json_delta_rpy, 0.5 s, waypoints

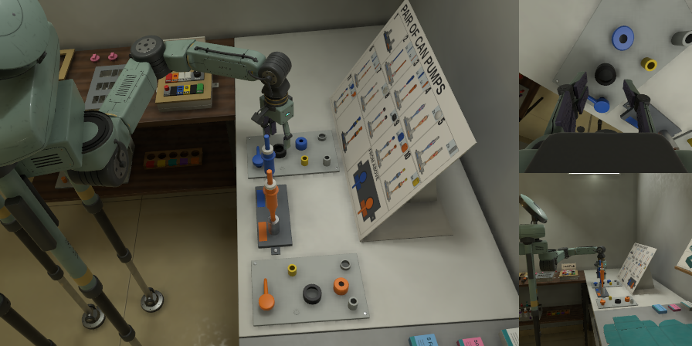R 688 140 77, 0 0 -100, 51 -86 0, 60. Base. Camera 505 -793 1053, 8 64 -77, 98 -20 -7

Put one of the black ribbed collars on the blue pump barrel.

{"arm": {"position": {"x": 0.6, "y": -0.3, "z": -44.3}, "rotation": {"roll": 0.0, "pitch": -0.1, "yaw": 0.0}}}
